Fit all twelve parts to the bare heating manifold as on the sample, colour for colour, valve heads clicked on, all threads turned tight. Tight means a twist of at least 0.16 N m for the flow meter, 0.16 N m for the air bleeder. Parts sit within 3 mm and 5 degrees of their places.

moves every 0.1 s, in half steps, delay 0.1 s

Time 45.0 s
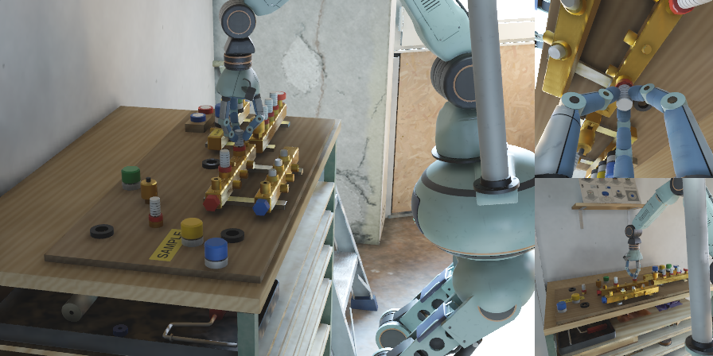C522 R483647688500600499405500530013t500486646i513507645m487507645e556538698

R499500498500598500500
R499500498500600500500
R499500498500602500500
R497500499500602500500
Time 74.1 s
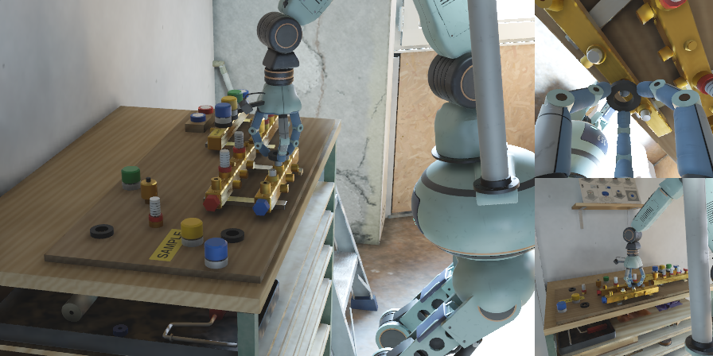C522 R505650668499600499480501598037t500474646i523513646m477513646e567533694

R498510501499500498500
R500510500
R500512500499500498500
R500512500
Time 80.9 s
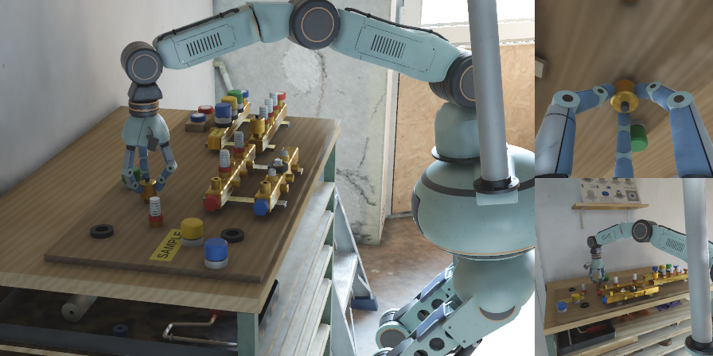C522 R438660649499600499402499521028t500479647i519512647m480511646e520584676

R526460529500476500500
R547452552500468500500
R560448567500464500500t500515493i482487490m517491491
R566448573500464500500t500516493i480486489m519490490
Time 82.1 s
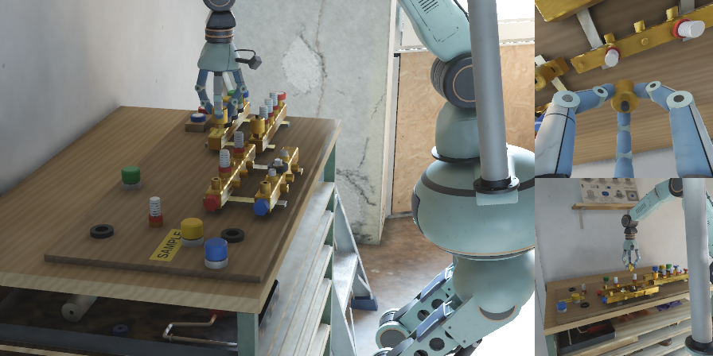C522 R475632691498600499414498449028t500479646i519511647m481511646e555539698

R560524567501462497500
R542558547501464497500
R522568527502466499500
R510558513502470499500
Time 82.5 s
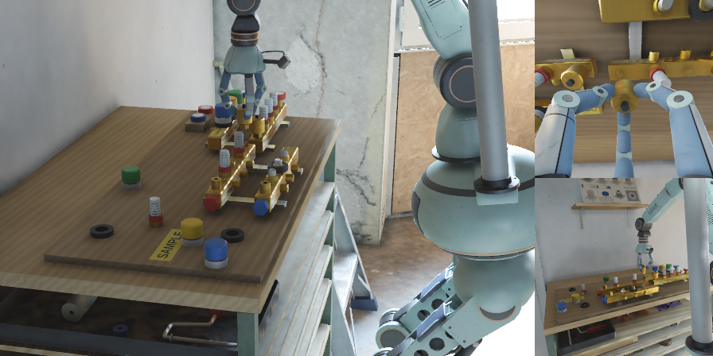C522 R486640703499600499432498427028t500479646i519511647m481511646e563535702

R504534503500480500500
R502514499
hold
hold
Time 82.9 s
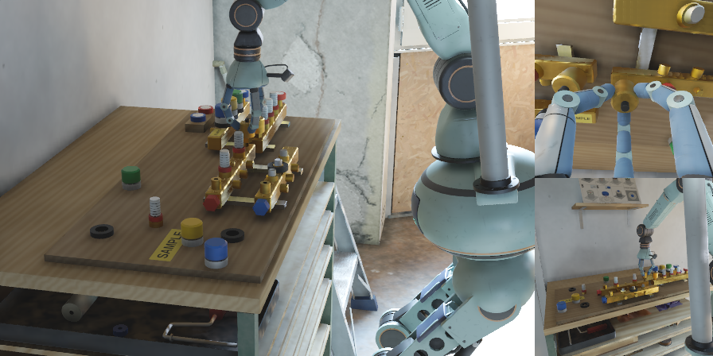C522 R487647704499600499441498419028t500479646i519511647m481511646e560536703

hold
R497500502
R495500503
R497500502
R500502500
R500506500
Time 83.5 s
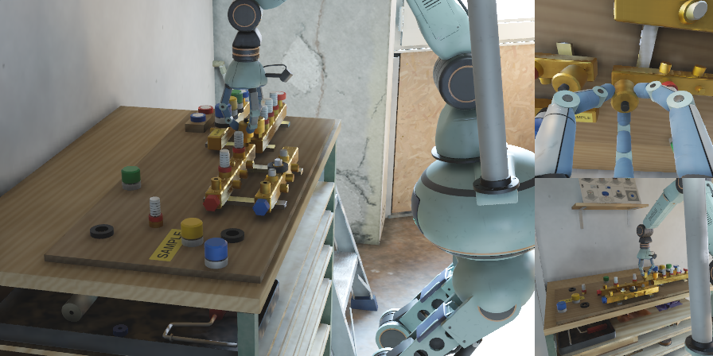C522 R486647705499600499441498419028t500479646i519511647m481511646e560537703

R500508500
R500508500
R500508500
hold
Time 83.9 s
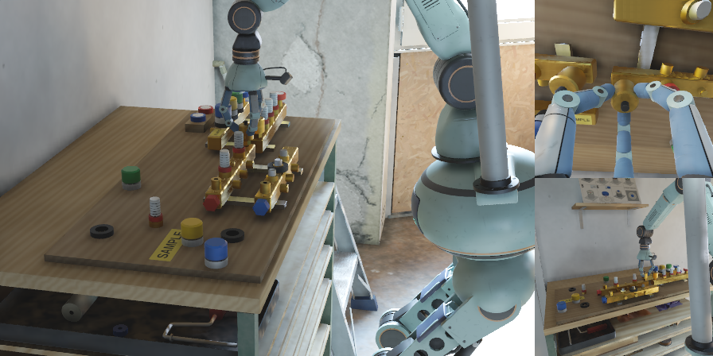C522 R486649705499600499441498419028t500479646i519511647m481511646e559537703

R500500500
hold
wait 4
R500500500500512500500
R500500500500552500500
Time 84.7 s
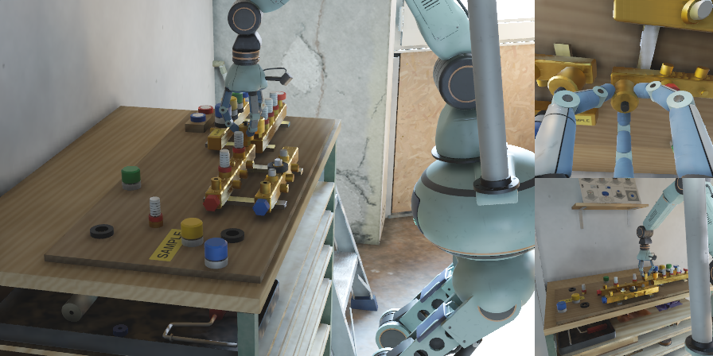C522 R486649705499600499440498420028t500479646i519511647m481511646e559537703

R502500499500588500500
R501500497500602500500
R499500498500606500500
R499500498500604500500t501518492i478484487m520489489
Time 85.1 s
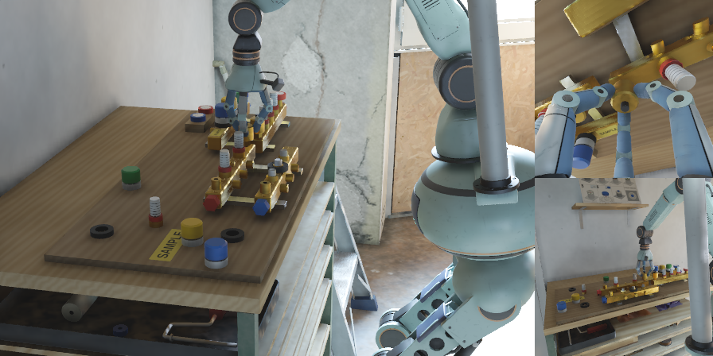C522 R487649704498600499402498481028t500479646i519511647m481511646e559537703

R499500498500606500500
R499500498498606501500
R499500498498604501500
R499500498497606499500
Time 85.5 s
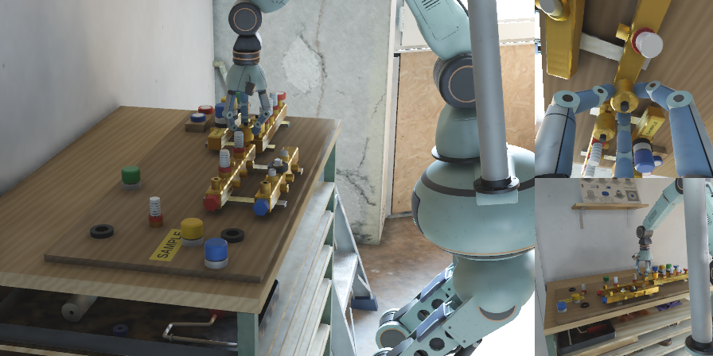C522 R487649704498600499412499548028t500479647i520511647m481512646e559537703

R499500498499606498500
R497500499500604500500
R497500499500604500500
R497500499498606501500
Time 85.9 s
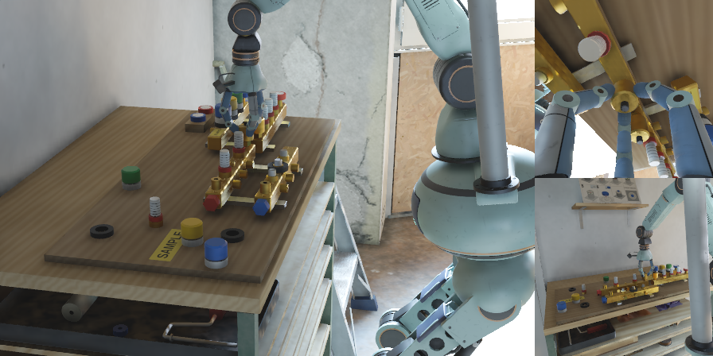C522 R486649704499600500481500598028t500479647i520511647m481512646e558537703

R498500501498606501500
R498500501500606500500
R498500501500606500500t501518491i478486487m519488489
R498500501498604501500
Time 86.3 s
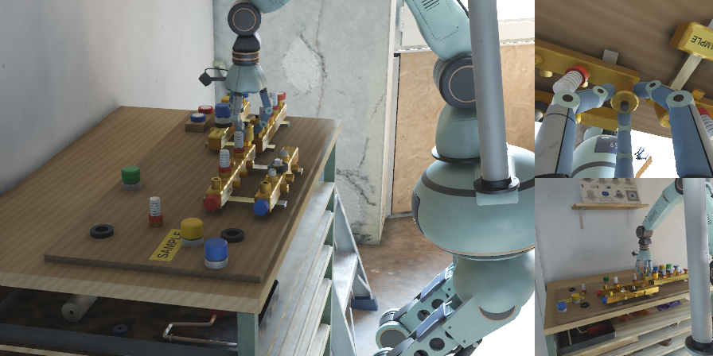C522 R486649704499600500557501582028t500479647i520510647m481512646e558537703

R498500501498604501500t501512495i485490493m513492494
R498500501499606498500t500503499i496497499m503498499
R498500501499592498500t500498500i501500500m499501500
R498502501500552500500t500496500i503501500m497502500
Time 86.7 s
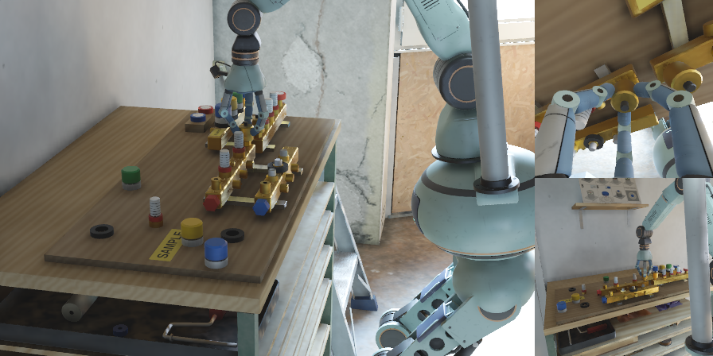C522 R486649704499600499596501528030t500478647i520511647m480513646e558537703

Rt500494500i505503500m495502500
Rt500494500i504504500m495501500
R502500499500500500500t500497500i502502500
Rm499500500
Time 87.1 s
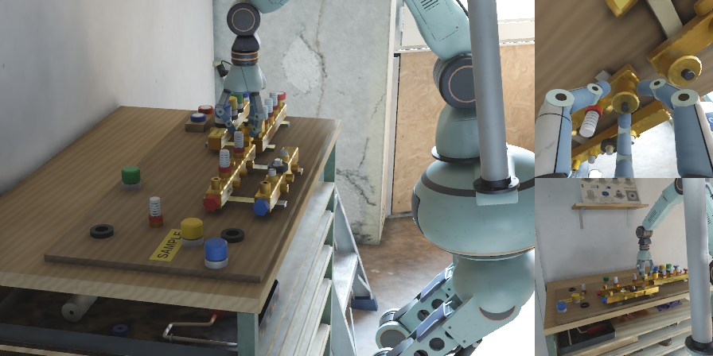C522 R486649704499600499599501514041t500472647i525514647m475515647e558537703

R500500500500486500500
R500500500500446500500m501499500
R501500502500408500500
R503500501500392500500
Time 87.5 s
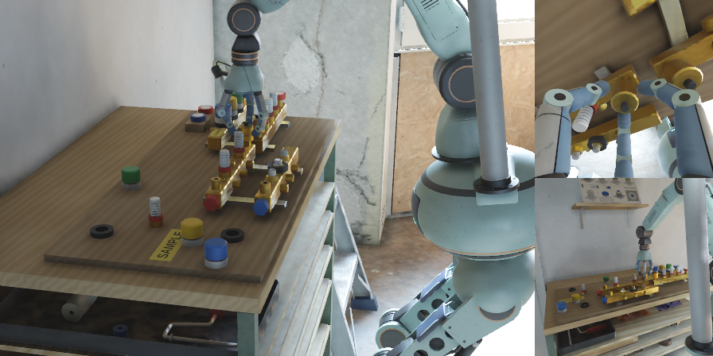C522 R486649704499600499592502540041t500471647i525514647m475515647e558537703

R502500499500390500500
R502500499501392502500
R502500499501390502500
R502500499502390499500
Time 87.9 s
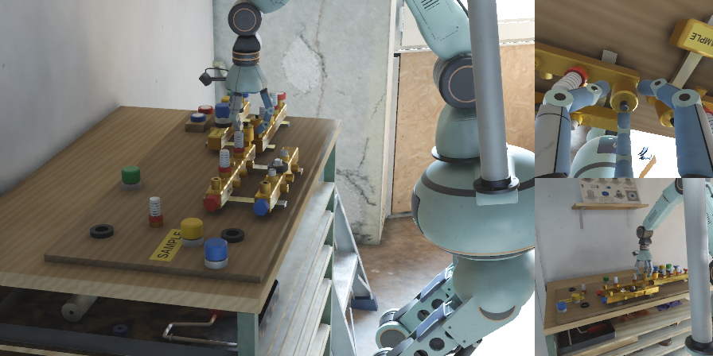C522 R486649704498600499534501594041t500471647i525514647m476514647e559537703

R500500500502390499500
R498500501500390500500
R500500500500392500500
R500500500500390500500
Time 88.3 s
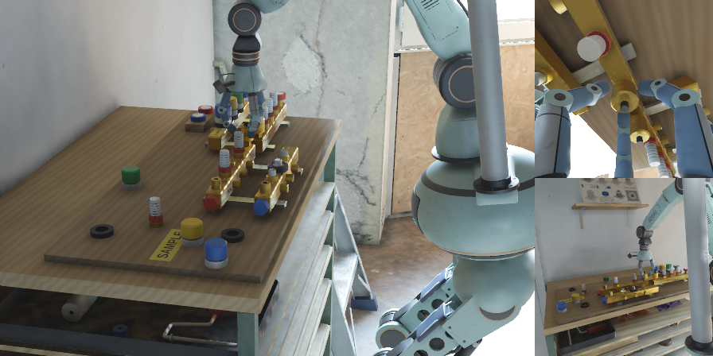C522 R486649704499600499453500588041t500471647i525514647m476514647e559537703

R500500500501390502500
R500500500501390502500
R500498500502390499500
R500500500502392499500
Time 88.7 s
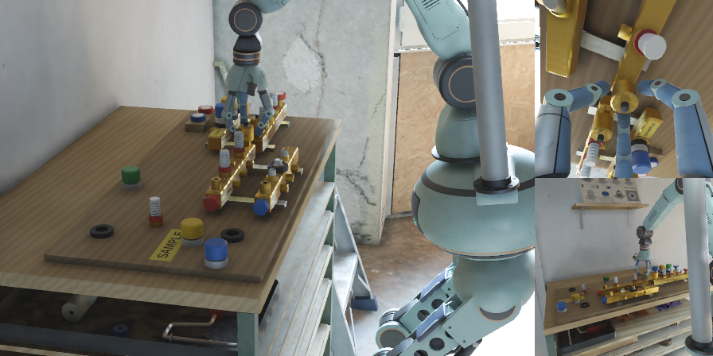C522 R487649704498600499403498526041t500471647i525514647m476514647e559537703

R500500500500390500500
R500500500500390500500
R500500500500390500500
R500500500503390501500
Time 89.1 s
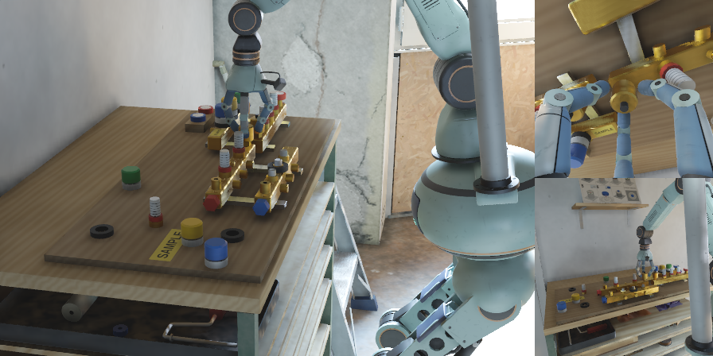C522 R487649704499600499421498438041t500471647i525514647m476514647e559537703

R500500500503390501500
R500500500500390500500
R500500500500390500500
R500500500501390502500
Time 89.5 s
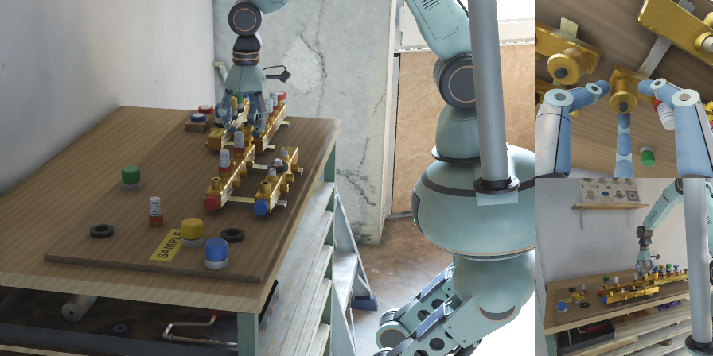C522 R487649704499600499482499402041t500471647i525514647m476514647e559537703

R500500500503390501500
R500500500502390499500
R500500500500390500500t500506500i495497500m504498500
R500500500500390500500
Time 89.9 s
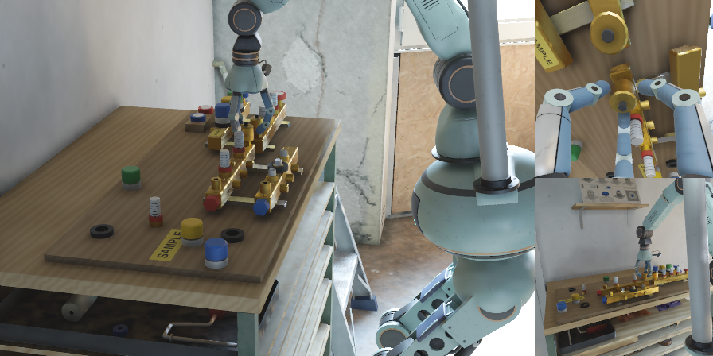C522 R487649704499600499560500420041t500472647i525514647m476514647e559537703

R500500500501404502500t500506500i494497500m504497500
R500500500501446502500t500501499i495497499m504497500
R500500500500484500500t500500499i499499499m504497500
Rt500507498i494496497m506497498
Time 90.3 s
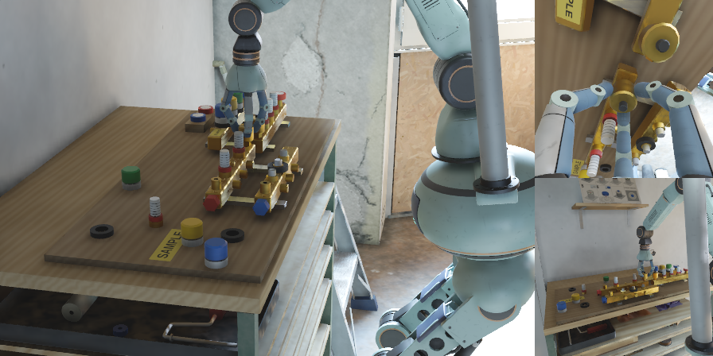C522 R487649704498600499593501463031t500476647i520512647m479511647e559537703

R500500500t500514495i486491493m513494493
R500500500500514500500t500515494i483490492m515492492
R502500499500554500500
R502500499500592500500
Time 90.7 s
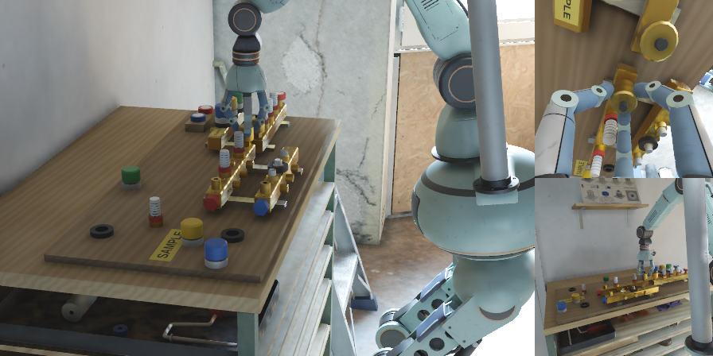C522 R486649704498600499589501455028t500478647i519511647m481511646e559537703

R500498500499608498500m515491492
R500498500499608498500t500516493i481489490m517490491
R500500500500608500500t500517492i479488488m519489489
R502500499498610501500t500518492i478487487m520488488
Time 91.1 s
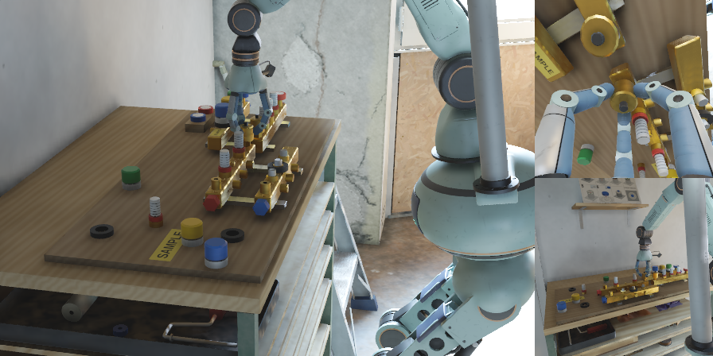C522 R486649704499600499531500405028t500478646i519511647m481511646e558537703

R502498499498612501500
R500498500499610498500
R500498500499608498500
R502498499498610501500
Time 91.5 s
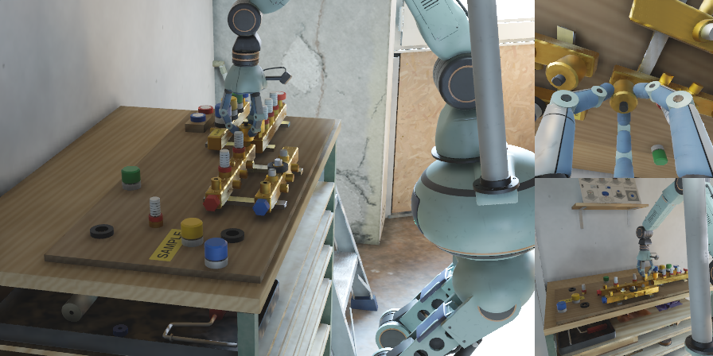C522 R486649704499600499451499413028t500478646i519511646m481511646e558537703

R502498499498610501500
R500498500498610501500
R500498500500610500500
R502498499499608498500
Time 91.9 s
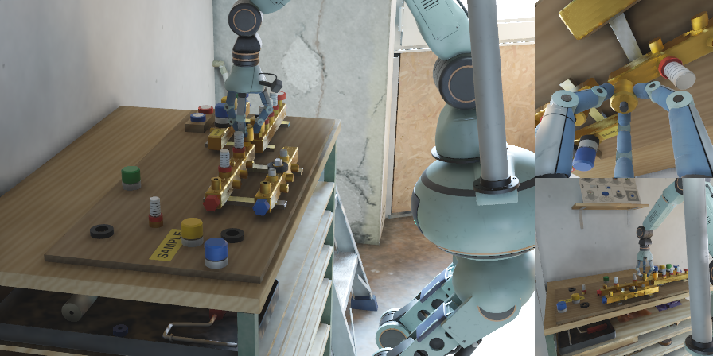C522 R486649704498600499403498477028t500478646i519511646m481511646e559537703

R500498500497608499500
R500498500498610501500
R502498499500612500500
R502498499500610500500
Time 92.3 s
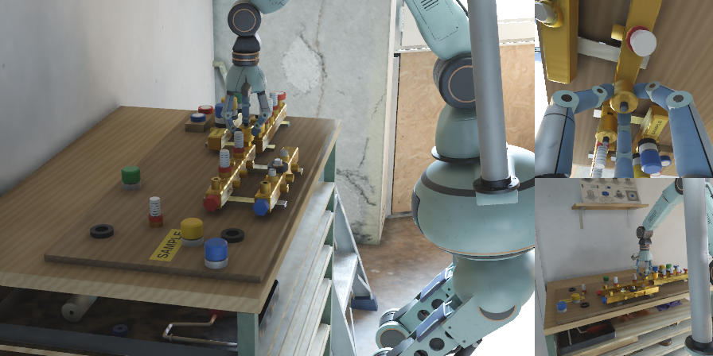C522 R486649704499600499417499556028t500478646i519511647m481512646e558537703

R500498500498610501500m520486488
R503498501498608501500
R503498501500610500500
R502498499499610498500
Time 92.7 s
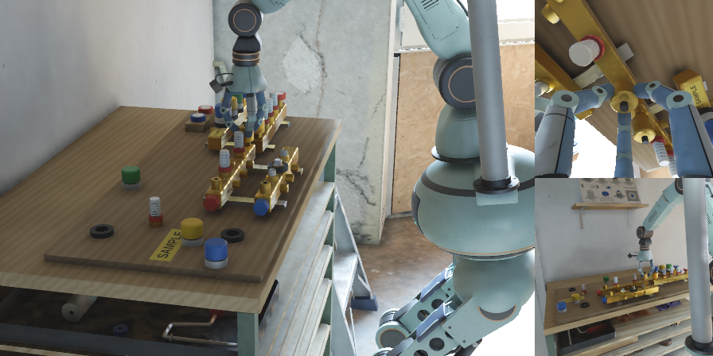C522 R486649704498600499484501599028t500478646i519511647m481511646e558537703

R502498499500610500500
R502498499500610500500
R502498499498610501500
R502498499498610501500t500511495i485492493m513491493
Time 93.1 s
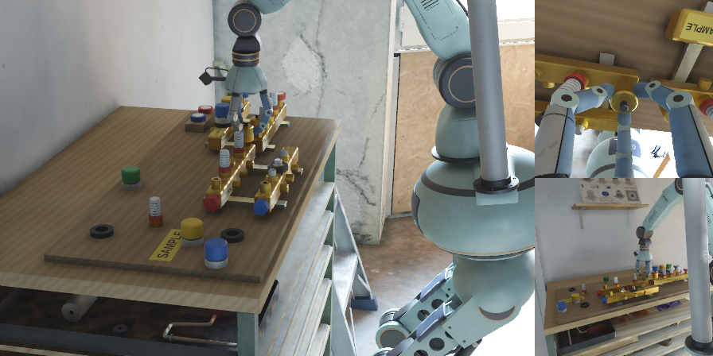C522 R486649704499600499562501579028t500478646i519511647m481511646e558537703

R502498499499610498500t500503499i496498499m503498499
R502500499499594498500t500499500i501501500m499501500
R500500500500554500500t500497500i503502500m497502500
R500500500500518500500t500495500i504503500m495502500
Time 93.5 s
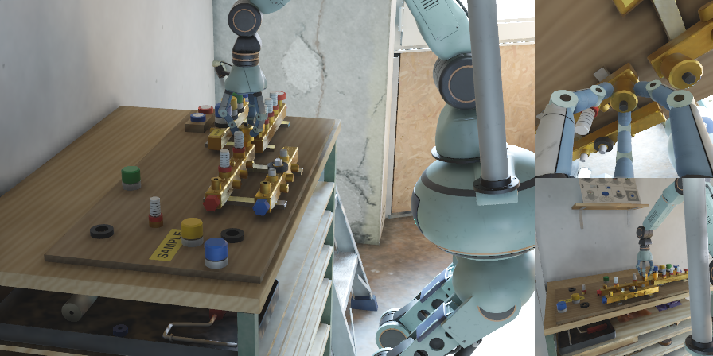C522 R486649704499600499598502517031t500476647i521511647m480513646e558537703

Rt500495499i504504499m495502500
Rt500497499i502502499m497501500
R500500500500486500500t500499500i501501500
R500500500500446500500
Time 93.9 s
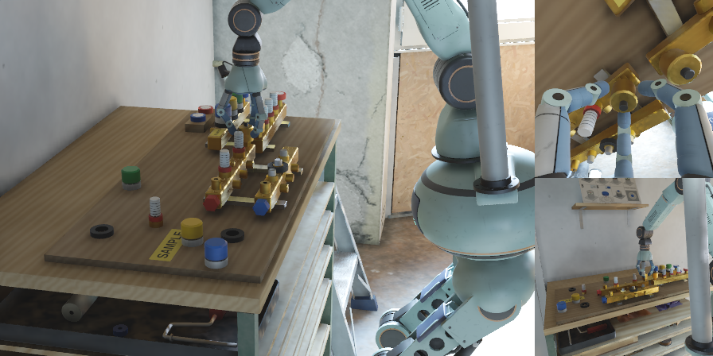C522 R486649704499600499599501515041t500471646i525514646m476514646e558537703

R500500500500408500500
R500500500501392502500
R500500500501390502500
R500500500503392501500
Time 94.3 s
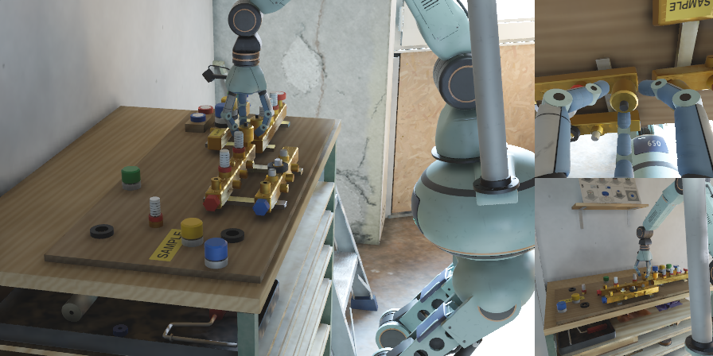C522 R486649704498600499568502574041t500471647i525514647m476514646e558537703

R500500500502392499500
R500500500500390500500
R500500500500390500500
R500500500500392500500
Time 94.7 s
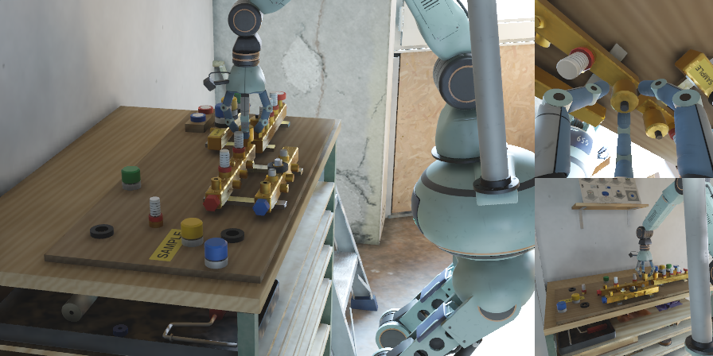C522 R486649704498600499493501600041t500471647i525514647m476514646e558537703

R500500500500390500500
R501500502501390502500
R500500500501390502500
R500500500502390499500
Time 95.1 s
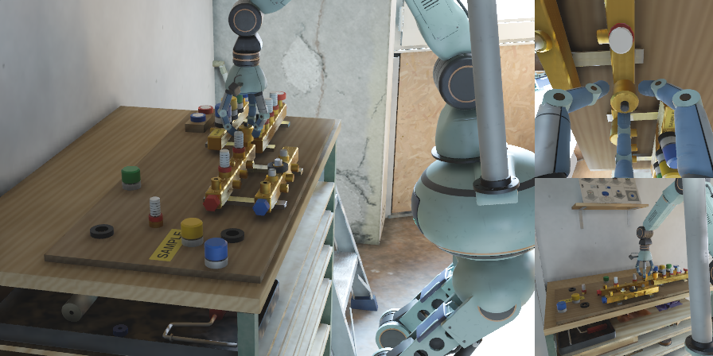C522 R487649704498600499422499563041t500471647i525514647m476514646e559537703

R500500500502390499500
R500500500500390500500
R500500500500392500500
R500500500501392502500
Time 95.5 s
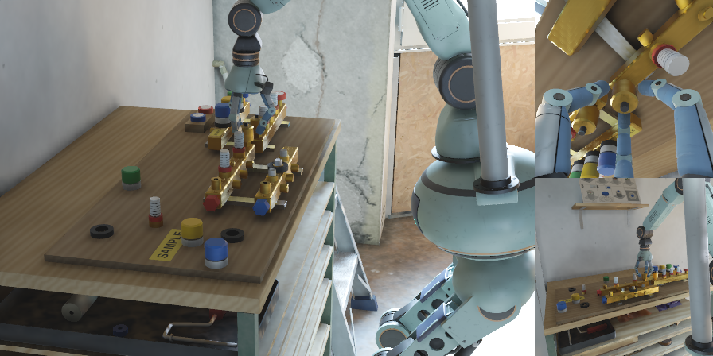C522 R487649704499600499403499476041t500471647i525514647m476514646e558537703

R500500500501390502500
R500500500503390501500
R500500500502390499500
R500500500502390499500
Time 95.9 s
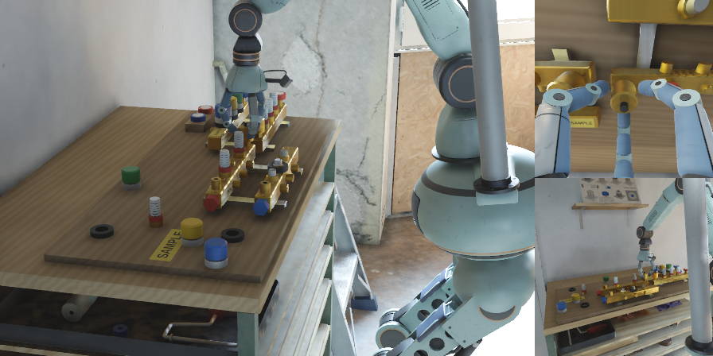C522 R487649704498600499444499417041t500471647i525514647m476514646e559537703

R500500500500390500500
R500500500500392500500
R500500500501390502500
R500500500501390502500
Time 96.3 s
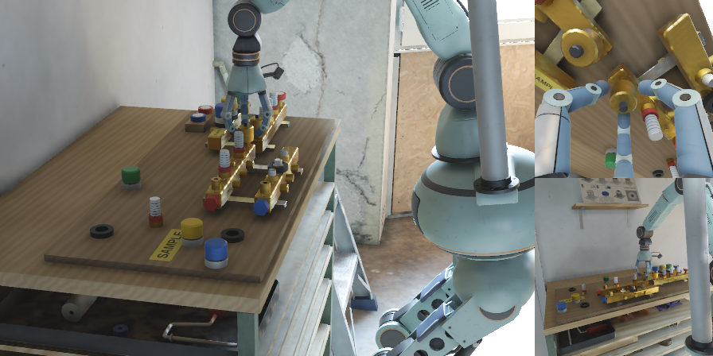C522 R487649704499600499522499402041t500471647i525514647m476514646e558537703

R500500500503392501500t500505500i495497500m504498500
R500500500503390501500
R500500500500404500500t500505500i495497500m504498500
R500500500500444500500t500505500i495497500m504497500
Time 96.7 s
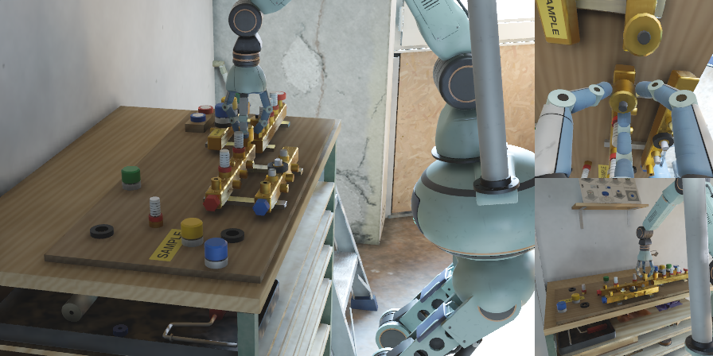C522 R487649704498600500586501449033t500475647i521512647m479513646e559537703

Rt500500499
Rt500504498i494496497m505497498
Rt500511495i486492492m514493493
R500500500500514500500t500518492i479488487m521489488
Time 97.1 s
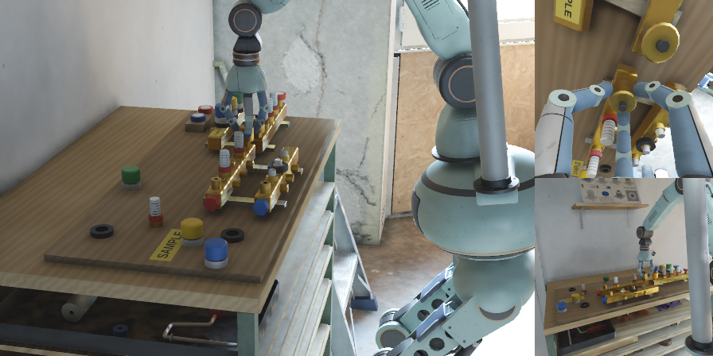C522 R487649704498600499593501463029t500476646i519511647m480511646e558537703

R500498500500554500500t500518492m521489488
R500498500500592500500
R500498500497608499500i479489488
R500498500497608499500
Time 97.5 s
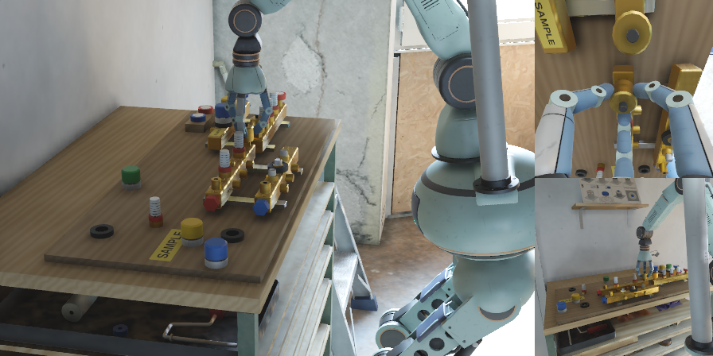C522 R487650704498600500565501424028t500478646i519510646m481511646e558537703

R500498500500610500500
R500498500500610500500
R500498500498610501500
R500498500497610499500
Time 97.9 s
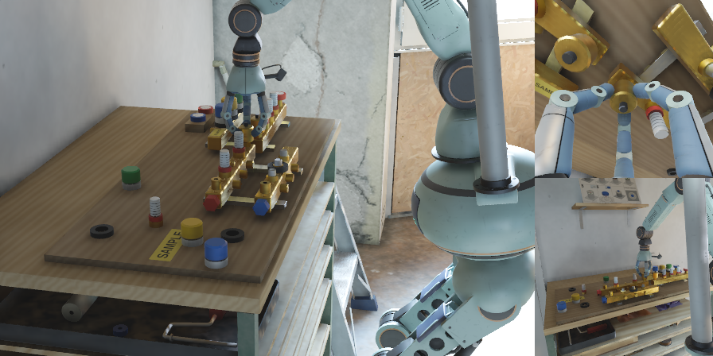C522 R486650704498600499489499401028t500478646i519510646m481512646e558537703

R500498500499610498500
R500498500499608498500
R500498500498608501500
R501498502498610501500
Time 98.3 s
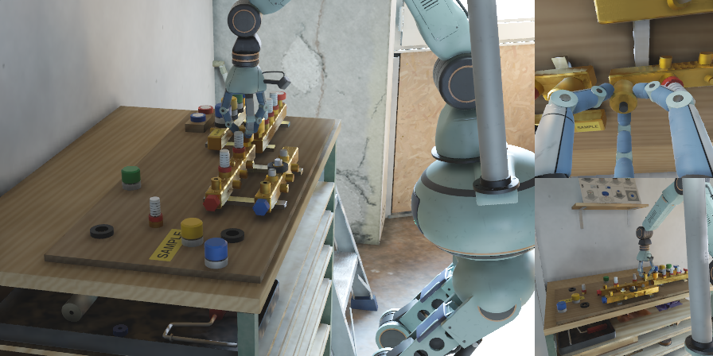C522 R486650704499600499420499440028t500478646i519510646m481512646e558537703

R501498502500610500500
R500498500500608500500m519486488
R502498499498610501500
R503498501498610501500
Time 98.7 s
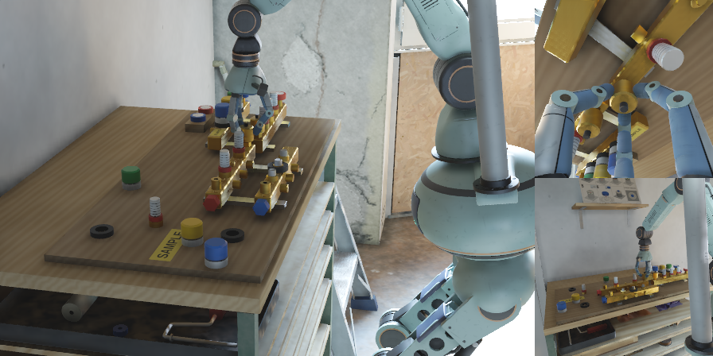C522 R486650704498600500404499528028t500478646i519511646m481512646e558537703

R503498501497610499500
R502498499499608498500
R503498501500608500500
R503498501500610500500
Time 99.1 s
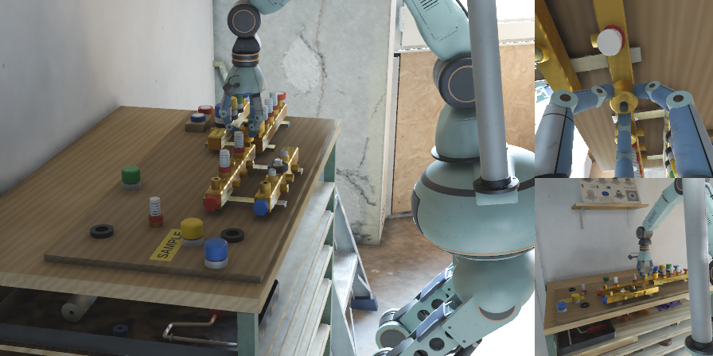C522 R486650704499600499455500589028t500478646i519511646m481512646e558537703

R502498499498610501500
R502498499498610501500
R502498499500610500500
R502498499499610498500
